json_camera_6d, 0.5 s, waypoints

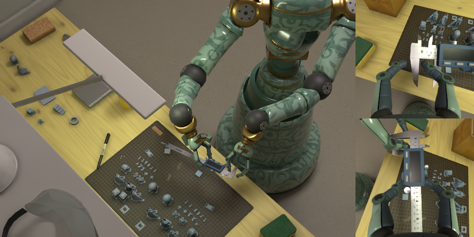R 88 129 1678, 46 82 34, -51 56 -65, 24, tips 0 -18 96, 0 17 96. L 168 161 1665, -35 89 29, -84 -44 32, 19, tips 0 15 96, 0 -15 96. Camera 1629, -4 -52 -85
{"right": {"position": [0.088, 0.129, 1.678], "rotation": [0.722, -0.124, -0.680, -0.512, 0.564, -0.647], "gripper": 0.024, "thumb": [0.000, -0.018, 0.096], "index": [0.000, 0.017, 0.096]}, "left": {"position": [0.168, 0.161, 1.665], "rotation": [-0.412, 0.126, -0.902, -0.840, -0.436, 0.323], "gripper": 0.019, "thumb": [0.000, 0.015, 0.096], "index": [0.000, -0.015, 0.096]}}

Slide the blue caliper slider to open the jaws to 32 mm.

{"right": {"position": [0.088, 0.129, 1.678], "rotation": [0.722, -0.124, -0.680, -0.512, 0.564, -0.647], "gripper": 0.010, "thumb": [0.000, 0.011, 0.079], "index": [0.000, -0.021, 0.067]}, "left": {"position": [0.169, 0.156, 1.661], "rotation": [-0.434, 0.111, -0.894, -0.845, -0.393, 0.362], "gripper": 0.019, "thumb": [0.000, 0.015, 0.096], "index": [0.000, -0.015, 0.097]}}
